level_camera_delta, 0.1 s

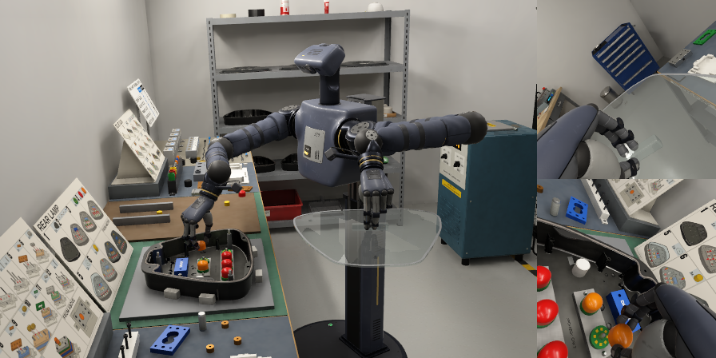R -232 644 1493, 0 100 0, -71 1 -70, 23, tips 15 26 124, 24 65 125, 6 65 125, -10 43 56, -22 41 51. L 231 501 1243, 0 98 -19, 2 19 98, 7, tips 15 -36 124, 24 -57 125, 6 -58 126, -10 -43 56, -22 -42 51. Base. Camera 734, -1 29 96, 100 4 0

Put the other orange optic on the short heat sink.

R499501501500500501485t502517495i499491497m500492497r500500500l500500500 L500498501500500500493t503481493i497511495m499509496r500500500l501501501 B500500500
